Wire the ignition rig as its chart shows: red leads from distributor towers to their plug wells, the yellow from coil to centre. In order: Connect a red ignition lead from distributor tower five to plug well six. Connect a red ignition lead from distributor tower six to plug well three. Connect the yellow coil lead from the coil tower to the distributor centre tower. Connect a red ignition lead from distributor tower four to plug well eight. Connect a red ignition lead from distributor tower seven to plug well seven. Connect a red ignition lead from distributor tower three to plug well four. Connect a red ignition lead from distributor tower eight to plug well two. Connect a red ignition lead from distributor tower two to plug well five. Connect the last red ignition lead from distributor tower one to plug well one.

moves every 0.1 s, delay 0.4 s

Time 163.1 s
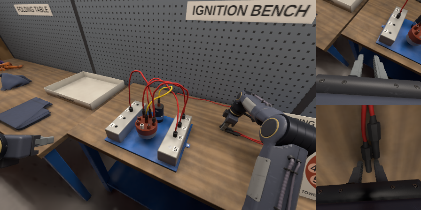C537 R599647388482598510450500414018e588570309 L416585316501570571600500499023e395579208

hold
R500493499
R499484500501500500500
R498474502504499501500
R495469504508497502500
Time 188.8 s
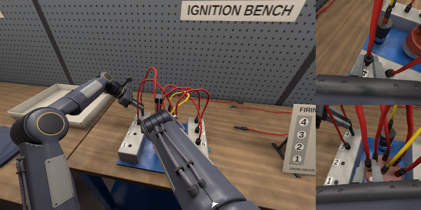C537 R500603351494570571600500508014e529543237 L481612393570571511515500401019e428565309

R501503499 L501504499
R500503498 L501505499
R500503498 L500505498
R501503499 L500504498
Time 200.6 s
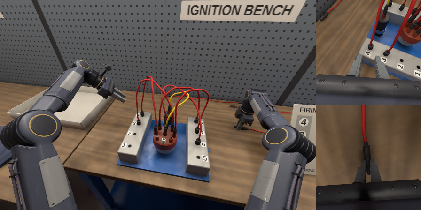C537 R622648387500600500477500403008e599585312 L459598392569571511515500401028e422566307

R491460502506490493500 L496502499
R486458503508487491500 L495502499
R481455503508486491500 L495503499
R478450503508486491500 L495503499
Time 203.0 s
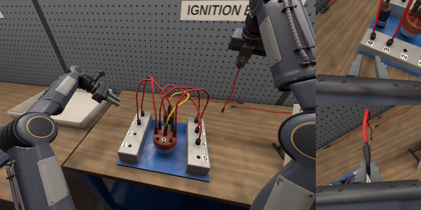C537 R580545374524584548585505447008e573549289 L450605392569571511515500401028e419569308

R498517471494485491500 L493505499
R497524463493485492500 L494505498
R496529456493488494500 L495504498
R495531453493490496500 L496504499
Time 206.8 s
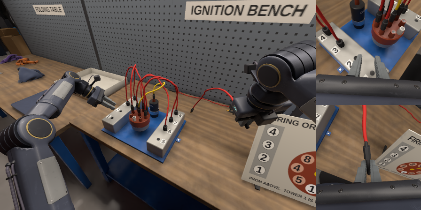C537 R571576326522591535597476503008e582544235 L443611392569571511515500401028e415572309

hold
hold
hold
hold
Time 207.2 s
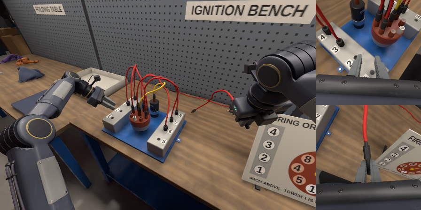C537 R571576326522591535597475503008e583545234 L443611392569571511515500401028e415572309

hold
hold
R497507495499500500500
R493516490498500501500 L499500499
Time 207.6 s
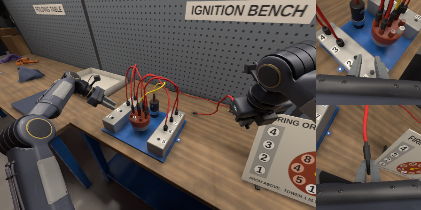C537 R571576326522591535597475503008e583545234 L443611392569571511515500401028e415572309

R487529483497500501500 L498500498
R483538480496501502500 L497500498
R480545481494501503500 L498500498501500500500
R479547484494502504500
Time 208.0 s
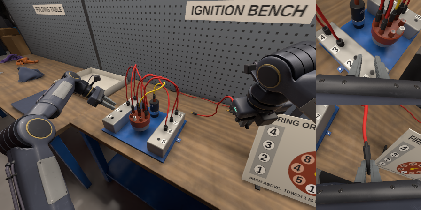C537 R570578325522591534597475503008e583545233 L443611392569571511515500401028e415572309

R478548488494504505500 L499500499
R477549490494505505500 L499501499
R477548493494507506500 L499501499
R477548495495509506500 L499501499
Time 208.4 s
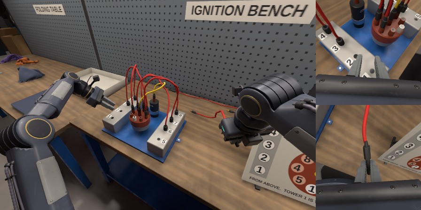C537 R564592319520594529597478503008e583546230 L442611392569571511515500401028e415572308

R476549495494511507500 L498501499
R477548495494512508500 L498502499
R480543494493513509500 L498502499
R484538493493512509500 L498501499
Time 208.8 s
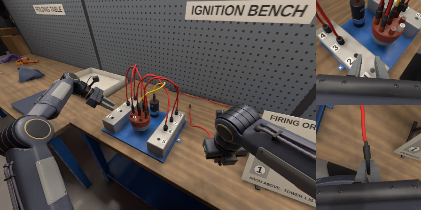C537 R555613315516597519599484498008e583544236 L442612392570571511515501401028e415572308

R487534491494510507500 L498501499
R490530488496508506500 L498500499
R494522489498505503500 L499500499
R497516490
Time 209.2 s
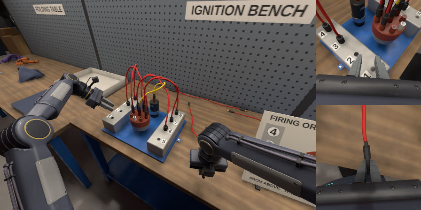C537 R545633313508599508598494482008e583543250 L441613392569571511515501401028e414572308

R498508494
hold
hold
R501499500
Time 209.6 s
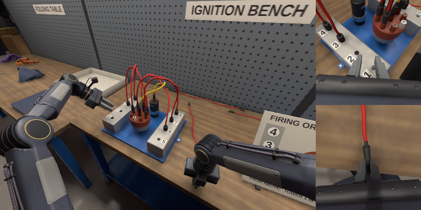C537 R541645309500600500595500470008e583543259 L440613392570571511515501401028e414572308

R501500500500500500520
hold
hold
hold
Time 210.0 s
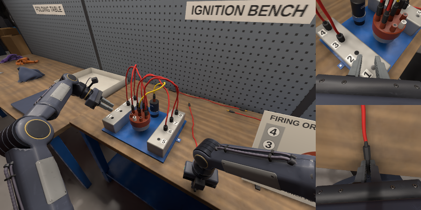C537 R540648308500600500595500470008e582543260 L440614392569571511515501401028e414572308

hold
R500499499
hold
hold
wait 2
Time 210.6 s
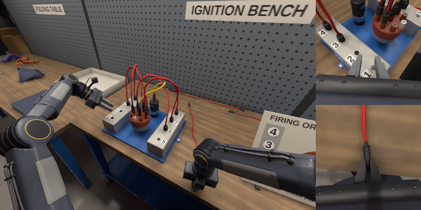C537 R540648308500600500595500470009e582543261 L440614392569571511515501401028e414572308

R501498499
R501492499
R500485499500500501500 L501499498500500501500
R500475501500502502500 L504500494499499502500
R501470504500505503500 L509502489499498504500
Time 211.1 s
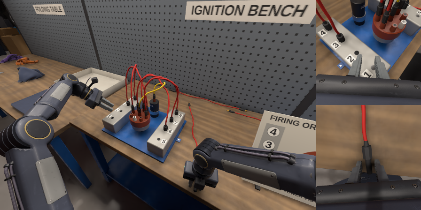C537 R540648308501600500595500470028e582543261 L440614392569571511515501401028e414572308

R501473512500510505500 L516506480498495507500
R502481520500514507527 L520508471496493510526
R504488529499517508500 L521510463495491512500
R505493536499518509500 L519511459494490512500
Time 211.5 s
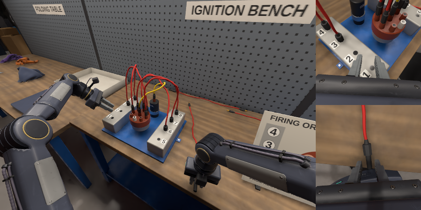C537 R540638309498600500594502467028e583543253 L442614390567573511517500401028e414569306

R505497541500518509500 L519511457493490511500
R504499542501517509500 L518511457493490511500
R504500544501518509500 L520510455493490511500
R504500542500518509500 L520508456493490510500
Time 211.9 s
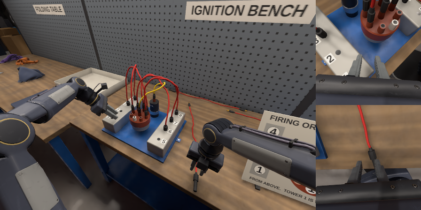C537 R541632318489599500585510449030e583543254 L449618378556582513527497404028e417559295

R504499541500517509500 L522506457492490510500
R504497540501518510500 L525505457491489510500
R504496537501518510500 L527504459492489509500
R504495536501518509500 L529504460492488508500
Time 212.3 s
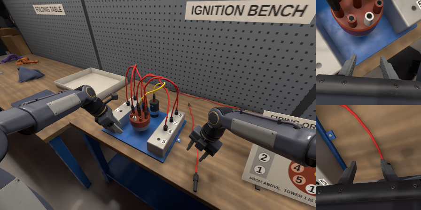C537 R543632336476597505568520429055e583544265 L457623361540591512542493409054e422548280

R504495535500517509500 L530504461491488508500
R504494535501517509500 L531503462491488508500
R504494534501517510500 L532503464491488508500
R504493533501518510500 L534503465491488508500
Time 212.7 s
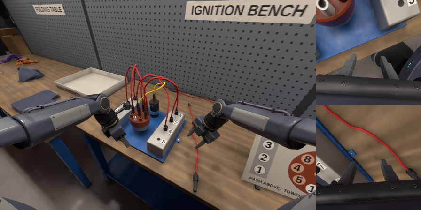C537 R544631353465593512544528415055e584547275 L467625344526596507557490418054e426544271

R505494532500518510500 L535504467490488508500
R506494532500517509500 L534505470490488507500
R507494533501517509500 L535506472490488507500
R507495533501518510500 L536506473490488507500
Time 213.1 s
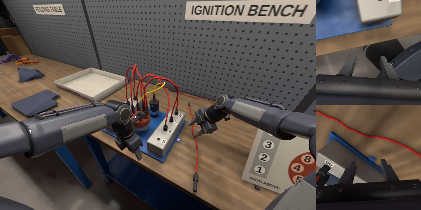C537 R546629368457588522517532407055e585550282 L481627329514599498572488431054e429543269

R508495534500518510500e505511515 L536506475490488507500
R508495534500518510500 L536506478490488507500
R508495535501517509500 L535506482490488506500
R508496536501517509500 L535505484490488506500
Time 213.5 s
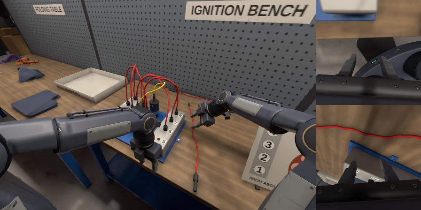C537 R549627383452580535486532406055e586554289 L497629315503599484585489448054e439543278

R508496538500517510500 L535504488489488506500
R509496540500518510500 L534502492489488505500
R508496543500518510500 L533499496489488505500
R507496544501517509500 L532495500489488505500
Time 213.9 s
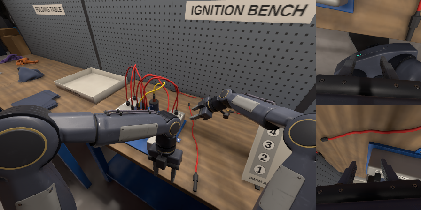C537 R552625399451574547459528413055e587558296 L512632308498595470593491465054e452545288

R506497546501517509500 L531492505488489505500
R506498549500518510500 L530490508487489504500
R504501548500517510500 L527490511487489504500
R503504546500517510500 L524492513486489504500
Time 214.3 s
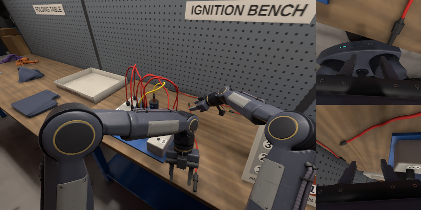C537 R555624414454568557437520425055e585563303 L525632306496590456598495481054e462549294

R502511539501517509500 L519500512487491502500
R502518530501515508500 L514508510489493500500
R501520517500510505500 L507513506493496499500
R500516507500505503500 L503513502496498499500
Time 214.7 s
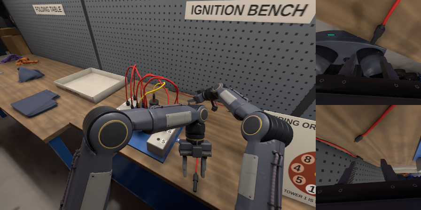C537 R558625434460562567419509442055e579573316 L537628310499580440600499498054e474558302

R499509501 L500509499
L499503499
hold
hold
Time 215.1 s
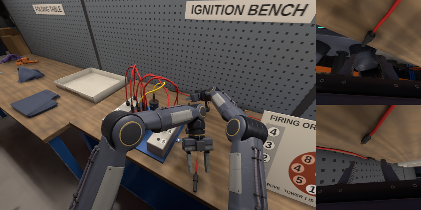C537 R559632445466559573409500458055e574584324 L542632314504571430600501506054e479567310

hold
hold
L498500499
R498499499
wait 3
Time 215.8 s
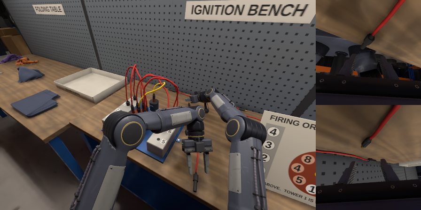C537 R559634446466558574409500458055e574585325 L543633314504570429600500506054e480568311

R500504498500498500494 L499504499500500500494
R500510498500495500500 L499510499500499500500
R501516497500492500500 L500517499
R501518497501492500500 L500520499
R500519498501494500500 L500520499
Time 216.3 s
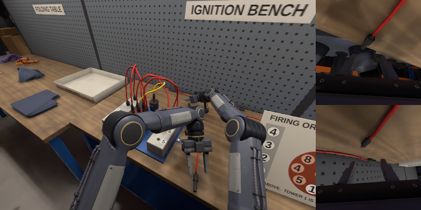C537 R558634446466559574409500458055e574585325 L542634314504570429600500506054e479568311

R499518498 L499518499
R499512498 L499512499
R499507498 L499507498
L499503499
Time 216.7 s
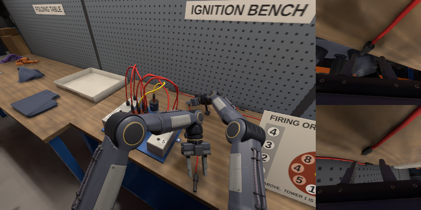C537 R559641445459558570414500449049e578592327 L543641314505570429600500507048e481571313

R499501499 L499501499
hold
R499499499500500500460 L499499499500499500460
R499498499500500500460 L499499499500499500460
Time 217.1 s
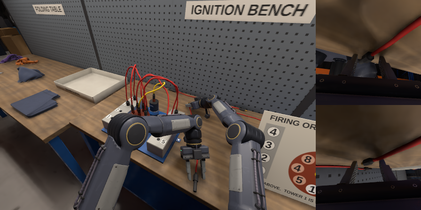C537 R559646445458558570415500448049e579594327 L543646314505570429600500507048e481572314

R499498499500500500460 L499499499500500500460
hold
R499499498500500500460
L499499499500500499464
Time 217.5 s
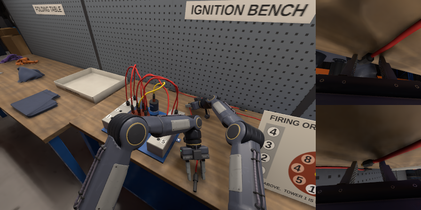C537 R559646445458558570415500448049e578594327 L543646314505570429600500508048e481572314

hold
L499500499
hold
hold
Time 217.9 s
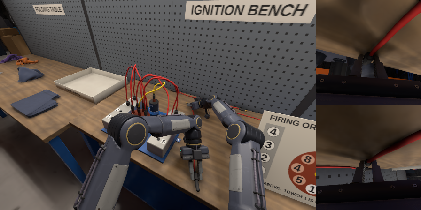C537 R559646445458558570414500448014e579594327 L543646314505570429600500508020e481572314

hold
hold
L499500499500500500510
L499500499500500500507
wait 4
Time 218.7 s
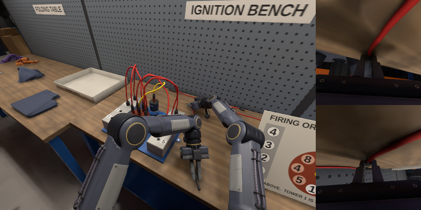C537 R559646445458558570414500448014e579594327 L543646314506570429600500508013e481572314

L499499502
L498499507
L498499509501500500490
L499499505501500500490
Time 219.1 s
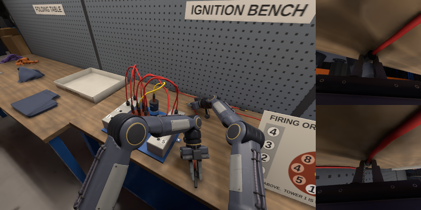C537 R559646445458558570414500448014e579594327 L543646314505570429600500508020e481572314

L499499501500500500492
L499499499500500500492
L499499499500500500493
L499499499500500500493
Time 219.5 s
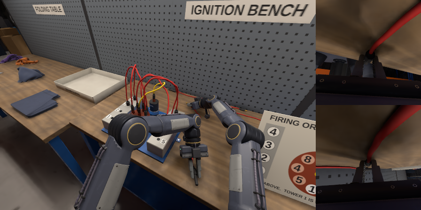C537 R559646445458558570415500448014e579594327 L542646317505571429600500508016e481573315

hold
hold
hold
hold
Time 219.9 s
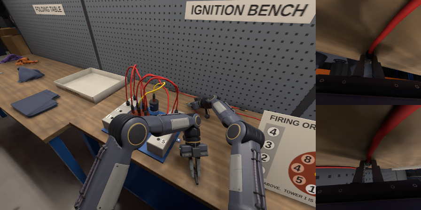C537 R559646445458558570415500448014e579594327 L542646317505571429600500507015e481573315

R499500499
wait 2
R499493499 L500493499
R499485499 L500485499
R498474497500497498500 L499477499503501500500
R497468493500494495500 L497474498506502499500
R496468486500491492500 L495479496510504499500
R494471478501487490500 L492487495514506499500
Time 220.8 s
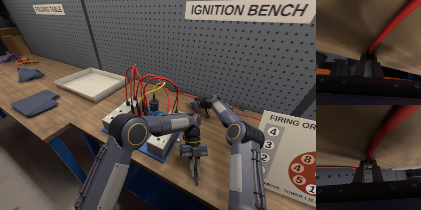C537 R559645445458558569414500448014e578594327 L542645317505570429600500507014e481573315

R494472470501485489500 L489493494516508499500
R492472463501485489500 L487497492515508499500
R490472457501485488500 L484499492515508498500
R488472453502484488500 L481499492514507498500
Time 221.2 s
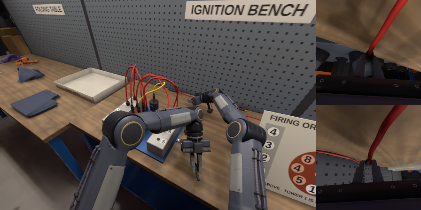C537 R558634442456561566419505442014e577589325 L542636316504576435600499505014e479567310

R488473451502484488500e507465466 L478498494514507498500
R488473450502485488500 L475498496513507498500
R488473449502485488500 L472495499513508498500
R487474449502484489500 L470492502513508498500
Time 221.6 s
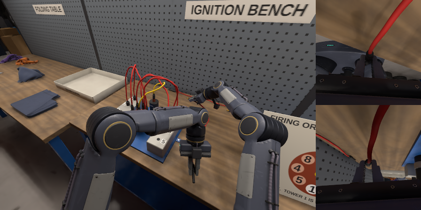C537 R556623428454567558435519427014e579574316 L537635313499588453600497493014e474557301

R487475450502484489500 L467488506513508497500
R487476451503484488500 L464485509512508497500
R486477453503484488500 L461481513511508498500
R485478455503485488500 L460479517511508498500
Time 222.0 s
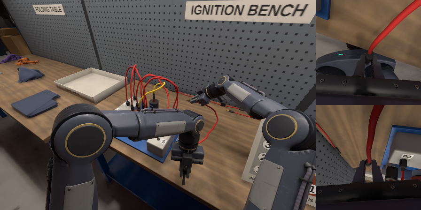C537 R551612408454573551457531416014e581559300 L527634312497596471598497482014e465549292

R485480457503485489500 L459477520511509498500
R485481458503485489500 L457475522511509497500
R484483459503484489500 L457473525511508497500
R483485461504485489500 L458473526511508497500
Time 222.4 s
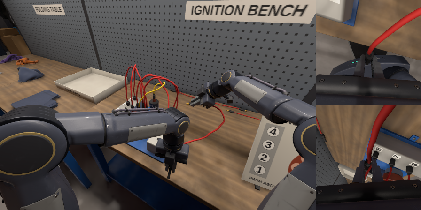C537 R546602388456578544483541410014e581549285 L513628316499599488595497470014e452543282

R482488462504485489500 L459474527510508498500
R480489461504484488500 L458474528510508497500
R478492463504485488500 L461477527510508497500
R476494463505485489500 L462478528510509497500
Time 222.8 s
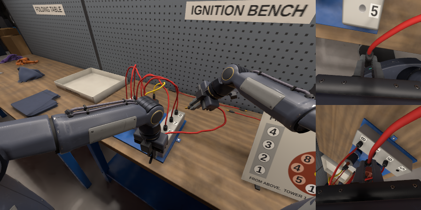C537 R540594369460583538513546412014e581544268 L493617327503600506590499456014e435541269

R474497464505485489500 L466482527510508497500
R473499465505485489500 L469484526509508496500
R470502465505485489500 L471488525509508496500
R468504466505485489500 L473491524509508496500
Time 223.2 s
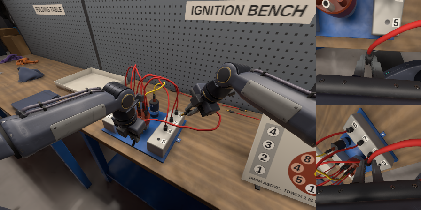C537 R532590355466587536536548420014e581543261 L478608337508598518585502447014e429541262

R467505469505485489500 L476494523508508496500
R465506471505485488500 L477495524508509496500
R465507476505485489500 L480497524508508495500
R465506480506485489500 L481498524508508495500
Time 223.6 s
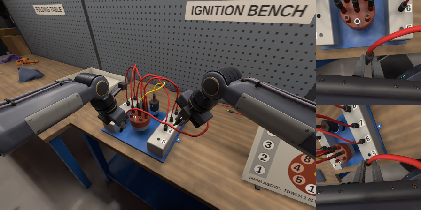C537 R521590340472589536560546434014e582542255 L464601349516594529578506437014e426542259

R466503487506486489500 L482497524507508495500
R466500494506486488500 L482496526506508494500
R468495506507486488500 L481494530506507494500
R471490517507486489500 L481491533505507494500
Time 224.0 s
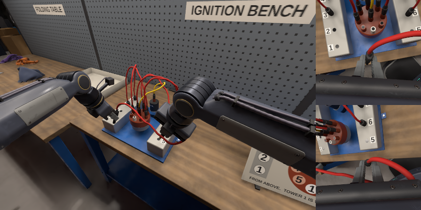C537 R507593329479590538579538453014e580542258 L455599359526589537570509429014e426542260

R475484529507487489500 L482487535504507493500
R480481539507488489500 L482486536504507492500
R485480546508489489500e471508533 L484486536503506492500
R489482549508491489500 L488489534501504492500
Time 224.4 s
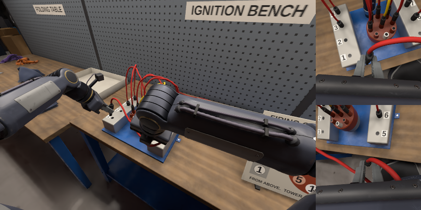C537 R493593327486589543593527474014e572541269 L447598370537583541562510422014e426544268

R494491549508493490500 L496498531499503492500
R496503546508494492500 L503508526498503492500
R499517538506496494500 L511520520498502494500
R501527529503498497500 L516528515
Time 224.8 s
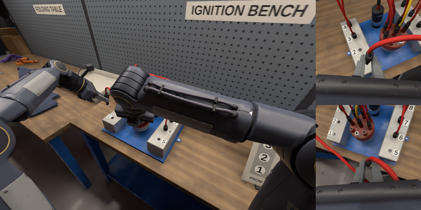C537 R484586342492586550599513493014e560543282 L439593386550576541555508417014e424550284

R502532522 L519532511500500499500
R502531519 L518530509
R501526515 L514525507
R500517509 L510517504
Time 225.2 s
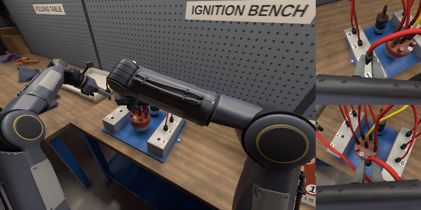C537 R481587361498582557600501502014e551547291 L439596397559572537552501414014e422559299

R501507504 L506508500
L503502499
R501500499
hold
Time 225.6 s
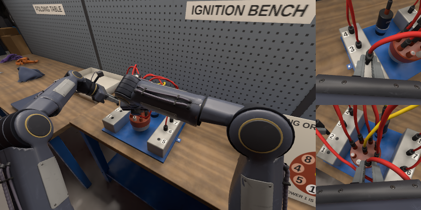C537 R481599369499581558600500503014e550550296 L446609401560571537552500414014e423561302

R501499499
hold
R502499499
R503499499 L502498499
hold
